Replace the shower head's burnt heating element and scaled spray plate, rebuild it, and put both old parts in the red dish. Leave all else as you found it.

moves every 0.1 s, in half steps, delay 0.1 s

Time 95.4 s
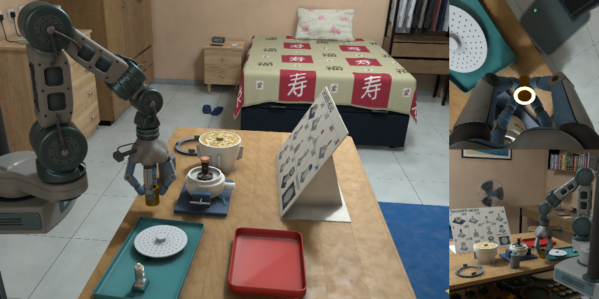C524 R450653515500600500496500600034t500474657i527500657m500527657r474500657e407537488

R500508500
hold
R500500500
hold
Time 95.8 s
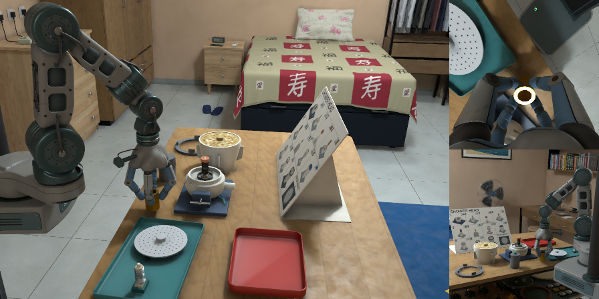C524 R450654515500600500496500600034t500474657i527500657m500527657r474500657e407537488

hold
R500502500
R501506498
R501510498
R500512498
R500510500i488501495r512501495e509504496
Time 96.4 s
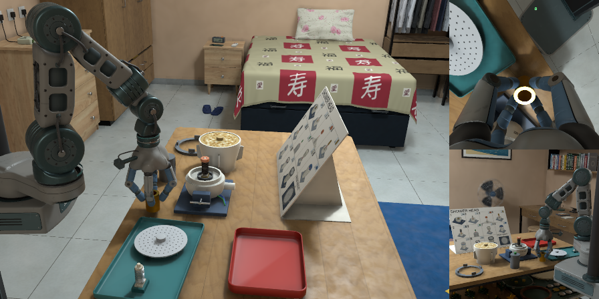C524 R450656514500600500496500600034t500474657i527500657m500527657r474500657e409537489

R500508500
R500506498
hold
hold
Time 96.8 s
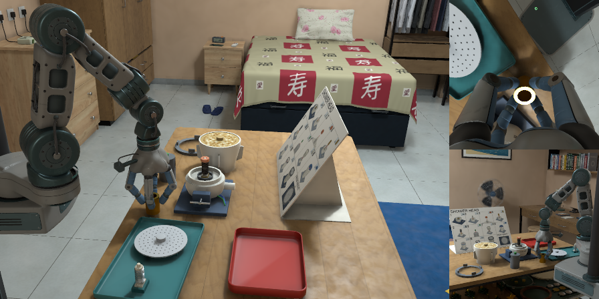C524 R450657514500600500496500600034t500474657i527500657m500527657r474500657e410538488

Rt500504499i494501498m500494498r506501498
R500500500t500499500i501500500m500499500r501500500
Rt500498500i502500500m500502500r498500500
R500498500t500496500i504500500m500504500r496500500e496504493
R498488500t500492500i508500500m500508500r491500500e490502486
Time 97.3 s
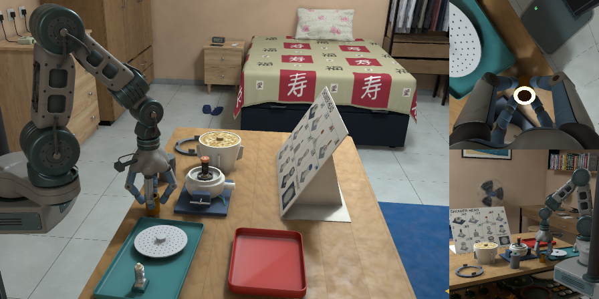C524 R450657514500600500496500600039t500472657i529500657m500530657r471500658e410538488

R498474500t500492500e481498480
R500452502500504500500t500495500i504500500m500504500r495500500e469494475
R505434503500508500500m500501500
R521422509500518500500
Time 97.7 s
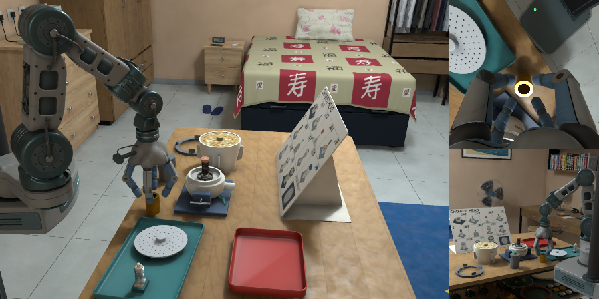C524 R450648515501600500499500600053t500464658i536500657m500536657r464500658e404537482

R540416521500528502500
R560420533500536502500
R571428538500538500500
R581438544500538500500
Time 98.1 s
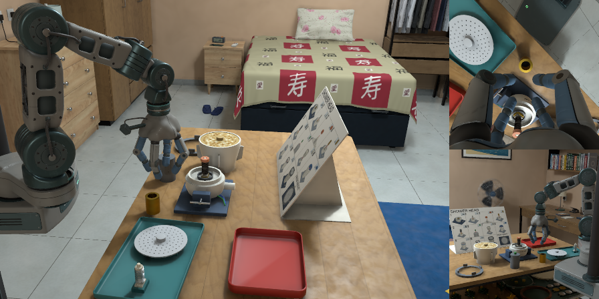C524 R461631520500600500522499597053t500464658i536500657m500536657r464500658e405537484

R588448547500538500500
R594470549498538500500
R592492549498538500500
R574522540500536500500
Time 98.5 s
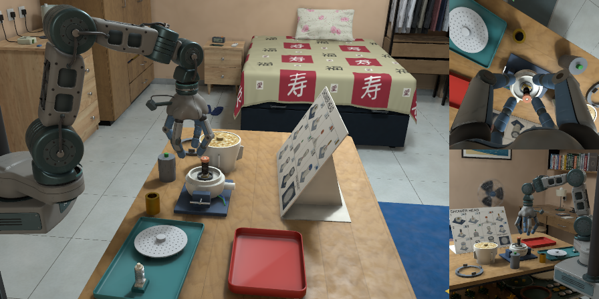C524 R480624530499600500548501588053t500464658i536500657m500536657r464500658e420540496

R547542525501530498500
R521548511501520498500
R507542504500510498500
R502530501
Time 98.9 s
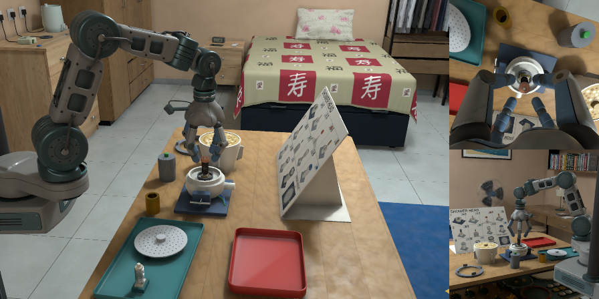C524 R486633534500600500561500579053t500464658i536500657m500536657r464500658e427543501

R500516500
R500506500
hold
hold
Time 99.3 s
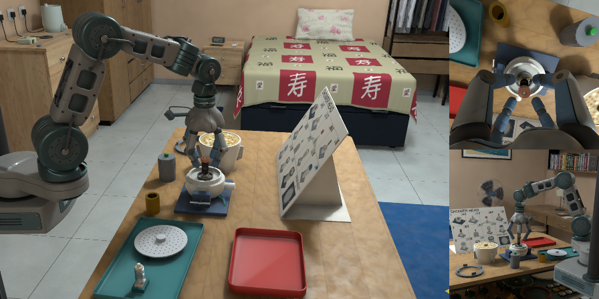C524 R486635534500600500561500579053t500464658i536500657m500536657r464500658e428543501

Rt500506500i495500500m500494500r507500500
Rt500512500i489500500m500488500r513500500
Rt500512500i489500500m500488500r513500500
Rt500513500i488500500m500488500r513500500
Rt500506500i489500500m500489500r506500500
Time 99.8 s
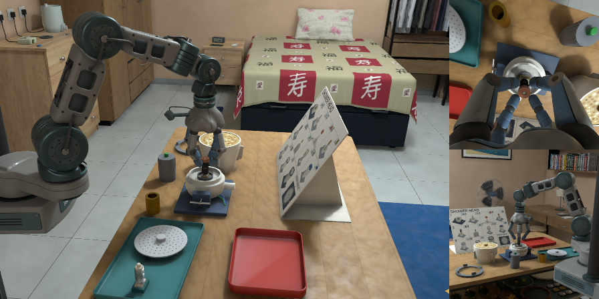C524 R486635534500600500561500579027t500478658i524500657m500523658r478500658e428543501

Rt500506500i495500500m500495500r506500500
Rt500501500m500500499r502500500
Rt500504498i496500498m500495497r506500497
Rt500506497i492500496m500490496r510500495
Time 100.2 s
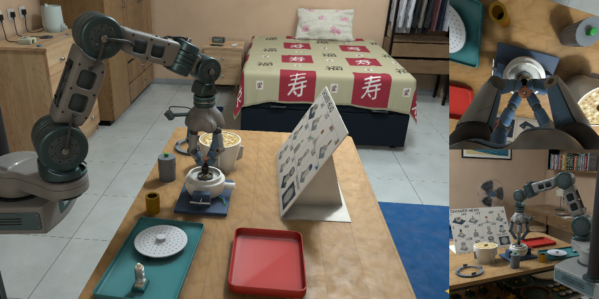C524 R486635534500600500561500579021t500481658i520500658m500521658r481500658e428543501

Rt500505497i493500497m500492497r508500496
Ri494500497r507500497
R500494500
R500486500
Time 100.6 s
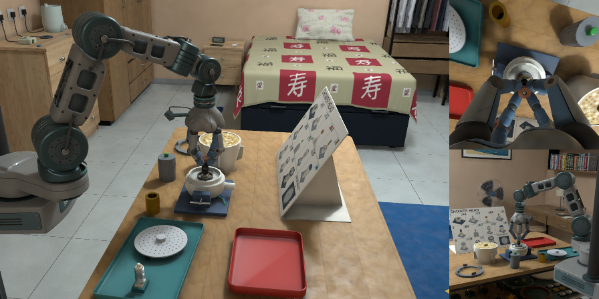C524 R486635534500600500561500579019t500482657i520500657m500520658r482500658e427543501

R500478500
R500470502
R502460510
R504456524
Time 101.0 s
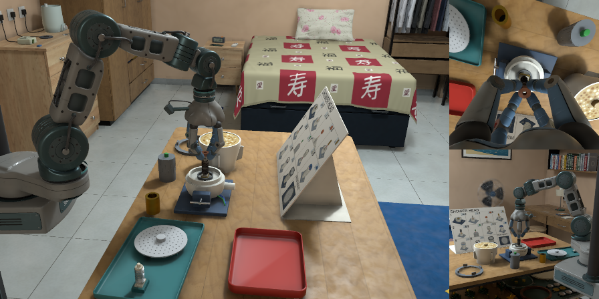C524 R486628535500600500561500579019t500482657i520500657m500520658r482500658e426542501

R510466551
R515482579i493500497m500492496r508500496
R519498596t500505498i492500496m500491496r509500496
R520506600t500504499i494500498m500493497r507500497
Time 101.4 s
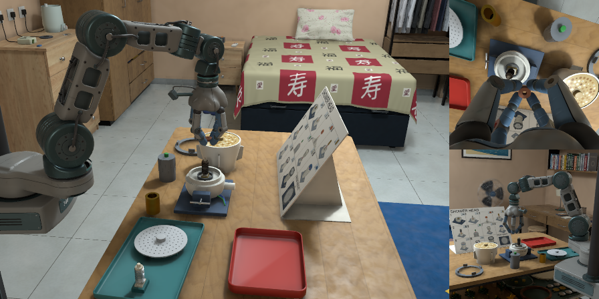C524 R489624549500600500561500579019t500482657i520500657m500519657r482500658e430544510

R521510602i494500497
R519512602
R519514602t500505497i492500496m500492496r508500496
R520516598t500506497m500491496r509500496
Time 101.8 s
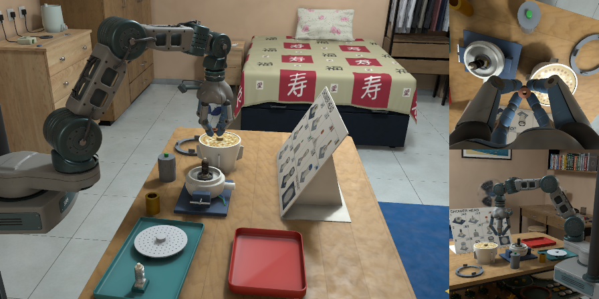C524 R493626571500600499561501579019t500481658i520500657m500519657r482500658e438550526

R517522586i491500496
R513530571
R509532545
R505530521t500505498i493500497m500492496r508500496
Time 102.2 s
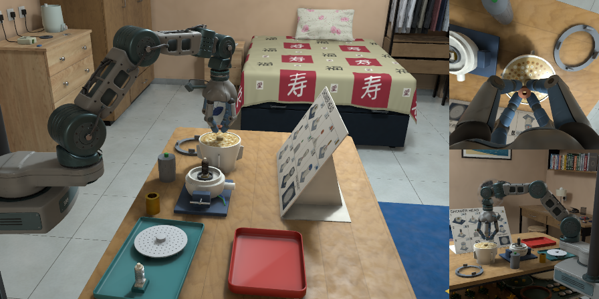C524 R496632586500600499561501579019t500482657i520500657m500519657r482500658e443557539

R503522505t500504499i494500498m500493497r507500497
R500512500502500500500
hold
R500500500
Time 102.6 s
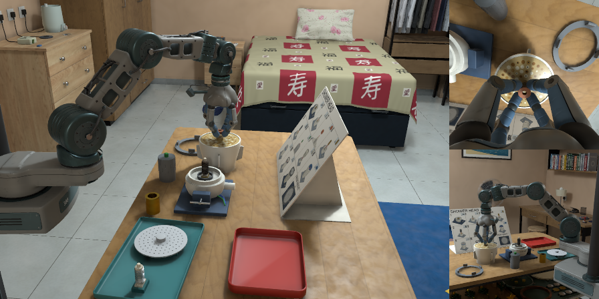C524 R496635587500600500561500579019t500481658i520500657m500519657r482500658e443558539

R500500500
hold
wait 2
R500500498499500502500
R500502498499500504500
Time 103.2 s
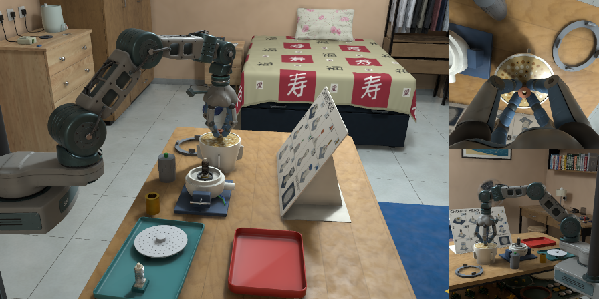C524 R496635587499600500561501579019t500481658i520500657m500519657r482500658e444558539

R500506500
R500508500
R500508500
R500508500
